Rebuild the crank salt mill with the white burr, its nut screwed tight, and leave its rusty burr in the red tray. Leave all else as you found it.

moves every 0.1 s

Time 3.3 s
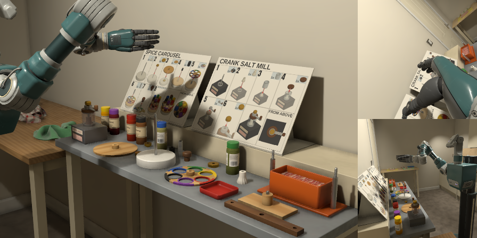C514 R468525683573499569569493428096t515488623i521606624m504606625r487607622l472604602e439503598

R498499500
R498497500
R498491500e501493499
R498484500e501484500
R498477500e501478499
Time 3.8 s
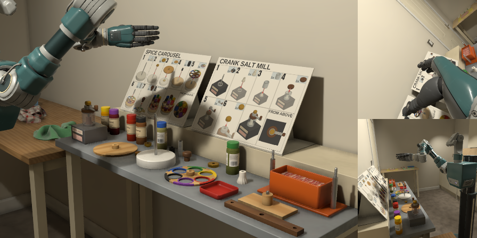C514 R468521683573499569569493428096t515488623i521606624m504606625r487607622l472604602e439499598

R498473500e500477497
R498472500e500478497
R498476500e501479498
R498478500e501479499
R499478500e501479499
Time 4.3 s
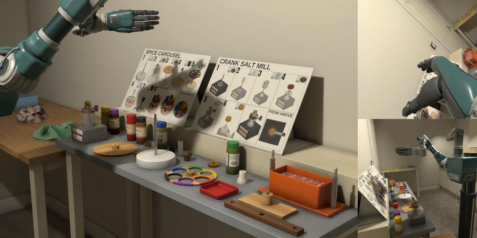C514 R468508683573499569569493428096t515488623i521606624m504606625r487607622l472604602e439488597

R498478500e501479499
R498479500e501479499
R498479500e501479500
R498483500e502480501
R498490500e502487502
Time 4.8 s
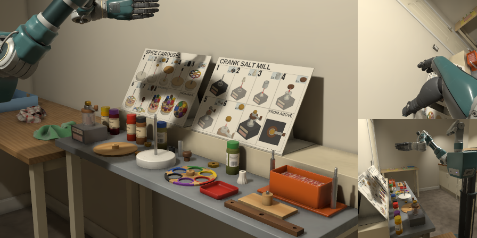C514 R468498683573499569569493428096t515488623i521606624m504606625r487607622l472604602e439477597

hold
hold
hold
hold
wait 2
Ri501500500r500489501l500498501
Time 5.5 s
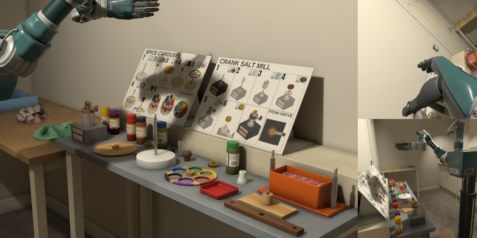C514 R468498683573499569568493427096t515488623i521606624m504606625r487606622l472604602e439475598

Ri502500500m501500500r500458494l502476507
Ri502500500m502500500r502437467l506446496
Rm502500500r503449447l507439468
Rr502476457l505461455
Rl501489465
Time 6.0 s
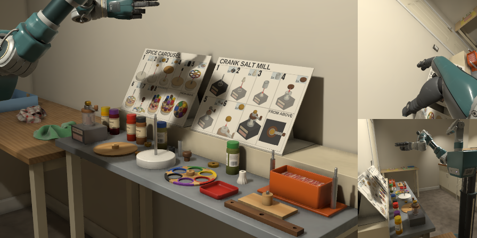C514 R468498683573499569568493427096t515488623i523606624m506606625r490539572l479538570e439475598

Rr500500496l500501484
Rr500500498l500501494
R498500500r500501495l501500497
R497503502500499501500
R497508505500498504500
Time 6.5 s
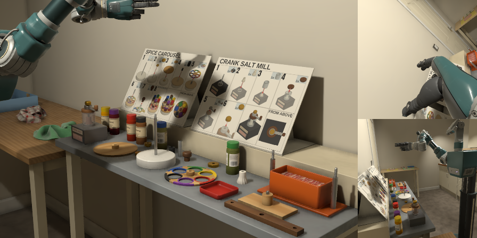C514 R468499683572500569569494428096t515488623i523606624m506606625r490540566l479539560e439475598

R496513508500496507500e502501502
R495519511501494509500e501501503
R492525514501493512500e502502504
R490532517501492516500e504505505
R487538519501491519500e505505506
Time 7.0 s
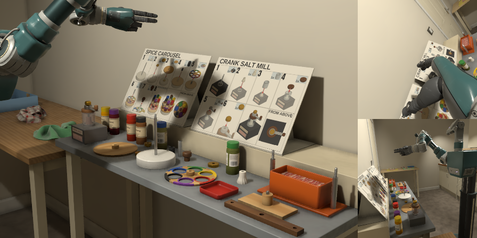C514 R465512690562513577577510436096t515488623i523606624m506606625r490540566l479539560e440476600

R483543519502491522500e505505507
R477547519503491525500e506506508
R470551519503491529500e506507509
R463554519504492532500e507507509
R456554517505493536500e507508510
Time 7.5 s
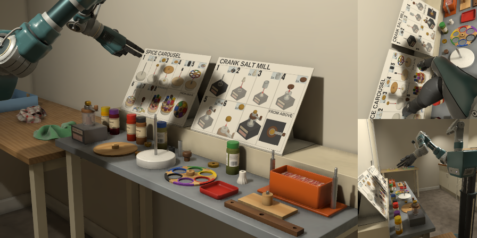C514 R450539701538533586570551450096t515488623i523606624m506606625r490540566l479539560e443479606

R448553515505495539500e507509510
R441551512505497542500e508510511
R434546510504500545500e508512512
R428539508504503548500e508513512
R424530507504506550500e508514513
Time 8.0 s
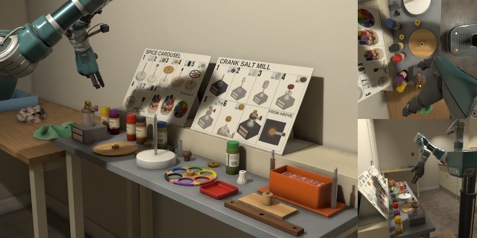C514 R417563706507544590511589456096t515488623i523606624m506606625r490540566l479539560e446484613

R422520506503509552500e509515513
R423510506501512553500e509516513
R426500507499515554500e509518514
R431490508497518555500e510520514
R439482511496520555500e511522514
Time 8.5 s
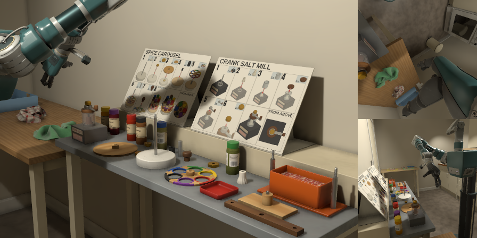C514 R379564709490543590425555465096t515488623i523606624m506606625r490540566l479539560e448490622

R449476514495522554500
R461472517493524554500
R472471520491526553500
R485473522490527551500
R496477523490528549500
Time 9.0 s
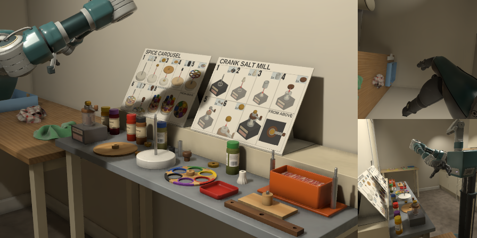C514 R364551719488548587406467506096t515488623i523606624m506606625r490540566l479539560e451499629

R507482523489529547500e507526512
R516489522489530545500e505523512
R522496520489531542500e504522512
R527505516489531538500e504523511
R530511511489531535500e503520510
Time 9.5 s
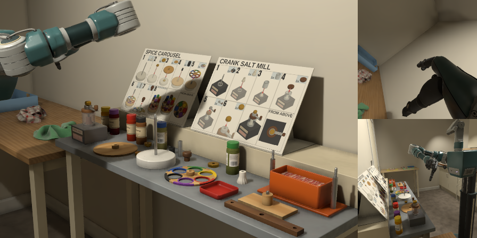C514 R375549729493560580469423555096t515488623i523606624m506606625r490540566l479539560e453510635

R532517506489530532500e501519509
R531521501489530528500e501518509
R530524496489529524500e500517509
R527525492490527520500e500516508
R525526489491526517500e501516507
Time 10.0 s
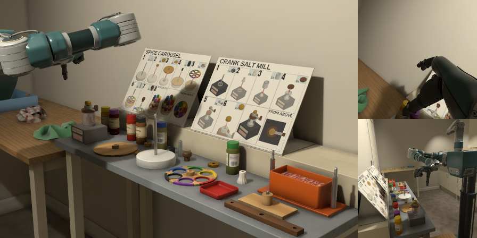C514 R392561727500573569535435568096t515488623i523606624m506606625r490540566l479539560e454519640

R522525486491524514500e499514507
R519523484491522512500e500511505
R515520484492519509500e499510505
R513517484493517507500e499510504
R510515485494514505500e498508504
